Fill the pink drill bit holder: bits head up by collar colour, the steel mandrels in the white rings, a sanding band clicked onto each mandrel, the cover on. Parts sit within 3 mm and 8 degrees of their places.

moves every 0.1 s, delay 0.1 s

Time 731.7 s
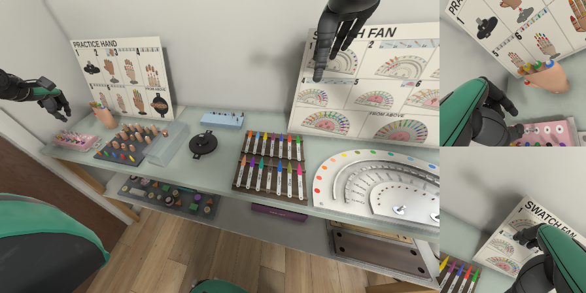C547 R552538344500600500540500592096t515488623i521606624m504606625r487607622l472604602e593523260 L362569366481598506511509401005t515468625i515439626m506457574r490460566l479461559e386502257

L558494489499513499500
L559498489500513499500
L560499489500513500500
L559499489500514500500
L559499490500514499500
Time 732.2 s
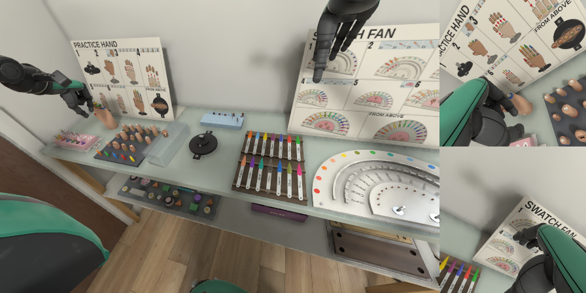C547 R552538344500600500540500592096t515488623i521606624m504606625r487607622l472604602e593523260 L391566361483598510490508401005t515468625i515439626m506457574r490460566l479461559e389495252

L559500491499514499500e503497500
L560500493499515499500e503497505
L560500494500515499500e502500509
L560499497500515499500
L559500499500514500500
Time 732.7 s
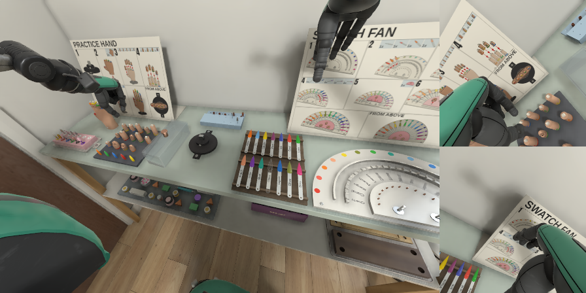C547 R552538344500600500540500592096t515488623i521606624m504606625r487607622l472604602e593523260 L421566358486598514465508407005t515468625i515439626m506457574r490460566l479461559e390494255

L559500503500515500500
L559500506500515499500
L558500509500515499500e503516536
L558500511500514499500e508515540
L557500514500514499500e515511542
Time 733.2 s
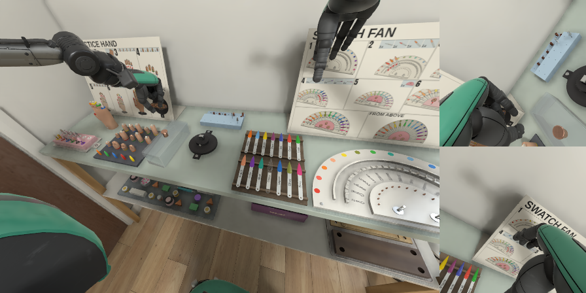C547 R552538344500600500540500592096t515488623i521606624m504606625r487607622l472604602e593523260 L451566361489598516443507418005t515468625i515439626m506457574r490460566l479461559e391500271

L556500518500513499500e523503541
L555501520501513499500e533494540
L556501522501513499500
L556501522501513499500
L555503523501513499500
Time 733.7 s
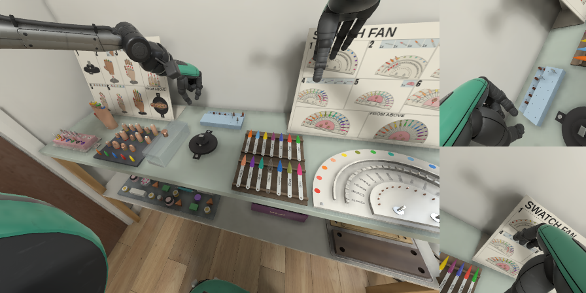C547 R552538344500600500540500592096t515488623i521606624m504606625r487607622l472604602e593523260 L478567370493598517426507433005t515468625i515439626m506457574r490460566l479461559e407499291

L553511522501512499500
L550520521501511499500
L539532516501510499500
L526540511501508499500
L512538506501505499500
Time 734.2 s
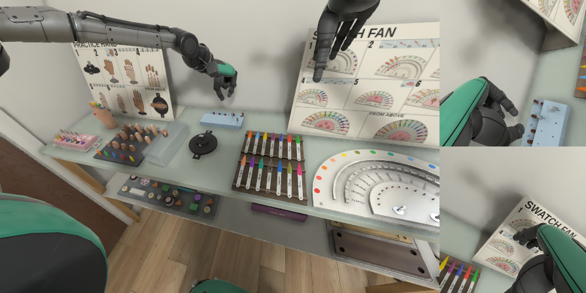C547 R552538344500600500540500592096t515488623i521606624m504606625r487607622l472604602e593523260 L502576380497598518414507449005t515468625i515439626m506457574r490460566l479461559e424506306

L504528502
L500514500
hold
hold
hold
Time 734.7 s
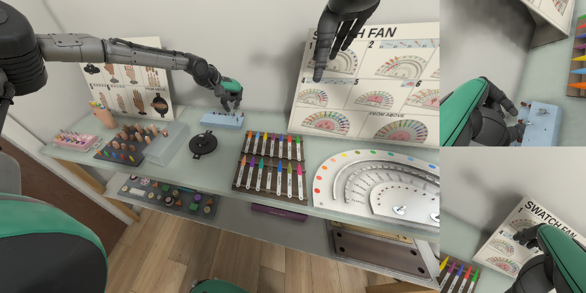C547 R552538344500600500540500592096t515488623i521606624m504606625r487607622l472604602e593523260 L504586381498598519413508452005t515468625i515439626m506457574r490460566l479461559e426509308

hold
L499504500
L499509500
L499512500
L500511500
L500509500
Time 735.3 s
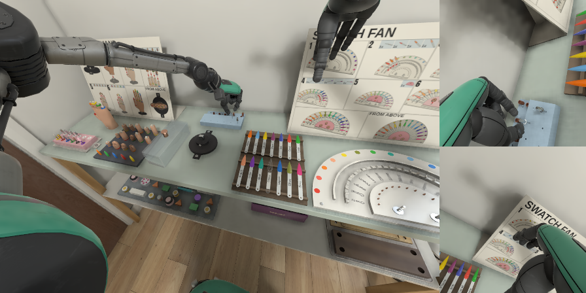C547 R552538344500600500540500592096t515488623i521606624m504606625r487607622l472604602e593523260 L504589381498598519413508452005t515468625i515439626m506457574r490460566l479461559e426511309

L500507500
hold
hold
hold
Lt500494500i501507500
hold
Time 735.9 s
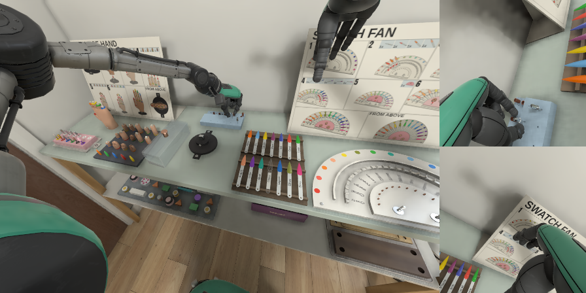C547 R552538344500600500540500592096t515488623i521606624m504606625r487607622l472604602e593523260 L504592381498598519413508452005t515468625i515439626m506457574r490460566l479461559e427511309

Lt500494500i501508500
Lt500495500i501506499
L500499499t500497499i501505498
L500497499t501496498i501505498m500500498r500500498l500500499
L500495500m500500497r500500497l500500498
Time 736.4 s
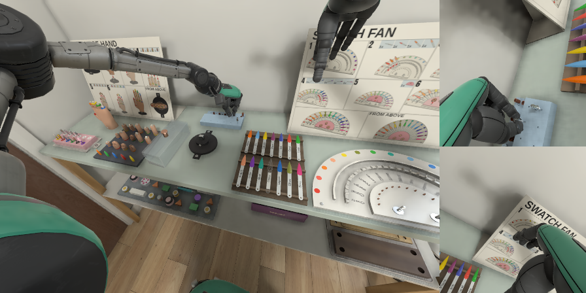C547 R552538344500600500540500592096t515488623i521606624m504606625r487607622l472604602e593523260 L504592381498598519413508452000t515464625i517447626m506457574r490460566l479461559e427511309

L499492500i500502499
L499493500m500500497r500500498l500500498
hold
hold
hold
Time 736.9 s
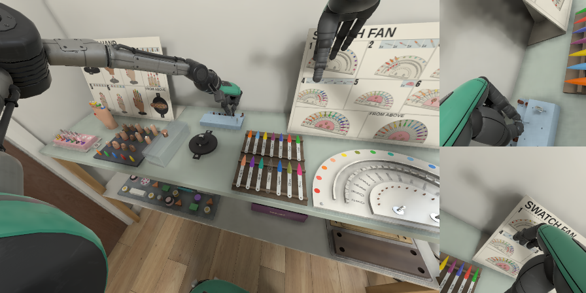C547 R552538344500600500540500592096t515488623i521606624m504606625r487607622l472604602e593523260 L503589381498598519413508452000t515465625i517449625m506457570r490460563l479461556e426511309

L500499499
L500497499
L500489500
L500479500
L496464498500498500500e494482490
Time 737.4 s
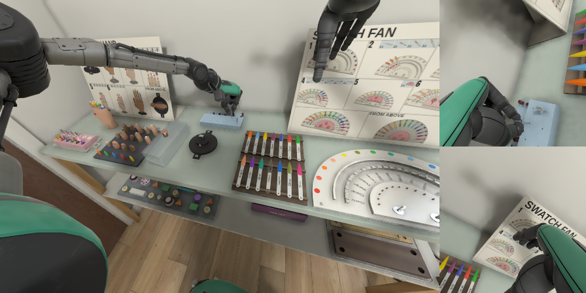C547 R552538344500600500540500592096t515488623i521606624m504606625r487607622l472604602e593523260 L504587381498598519413508452000t515465625i517449625m506457570r490460563l479461556e425509308

L490454494500495500500e490474484
L476455487500491500500e480472477
L462465480500489500500
L451478476499488500500
L446489475499487501500
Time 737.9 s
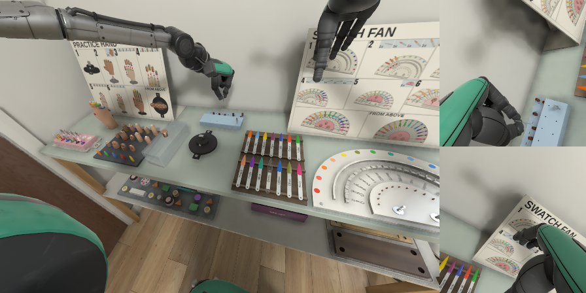C547 R552538344500600500540500592096t515488623i521606624m504606625r487607622l472604602e593523260 L492568375497598520420509441000t515465625i517449625m506457570r490460562l479461556e413498295

L444496475499486501500
L444498476499485501500e461500461
L443499478499485501500e464504461
L441500482499485501500e470504460
L440501486499485501500e477501461
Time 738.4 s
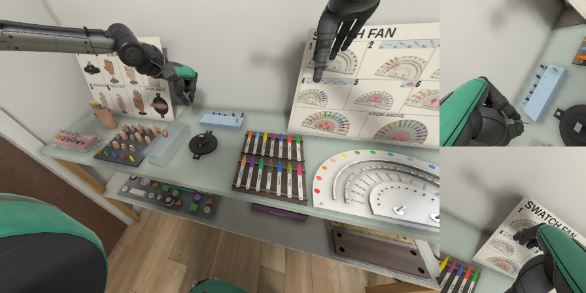C547 R552538344500600500540500592096t515488623i521606624m504606625r487607622l472604602e593523260 L465566364492598518436509423000t515465625i517449625m506457570r490460562l479461556e395499276

L439501490499484501500e486494462
L439499494500483501500e493488465
L438501497499483501500e497487470
L437500500499484501500e500489476
L437501503499484501500
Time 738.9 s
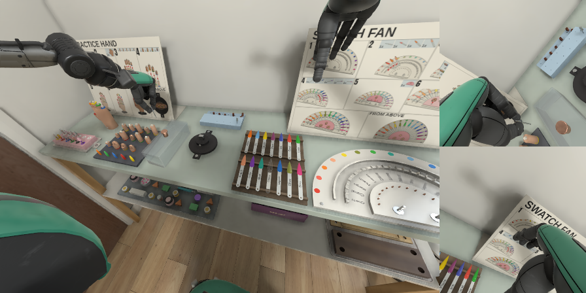C547 R552538344500600500540500592096t515488623i521606624m504606625r487607622l472604602e593523260 L435566359488598514459509409000t515465625i517449625m506457570r490460562l479461556e390495259

L438501505500484501500
L438500506500483501500
L438500507500484501500
L439500507500484501500
L439500507500485501500e499501501
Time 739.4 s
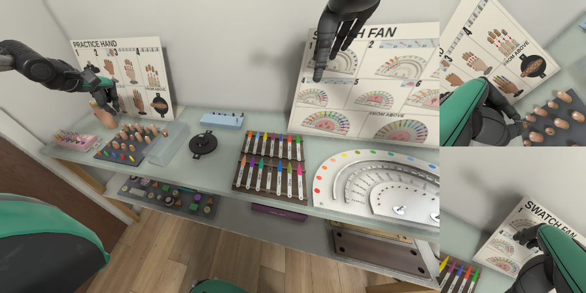C547 R552538344500600500540500592096t515488623i521606624m504606625r487607622l472604602e593523260 L404566361485598510486508401000t515465625i517449625m506457570r490460562l479461556e389495254

L439500507500485501500e499502503
L439501507500486501500e497506506
L440504507500486501500e496510508
L441509507500487500500e495512511
L445517506500488500500
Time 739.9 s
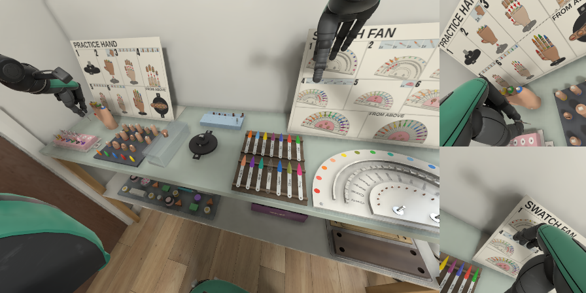C547 R552538344500600500540500592096t515488623i521606624m504606625r487607622l472604602e593523260 L374568364482598506511508401000t515465625i517449625m506457570r490460562l479461556e388499257

L457529505500489501500
L471539503500491501500
L486538502
L495528501
L500515500
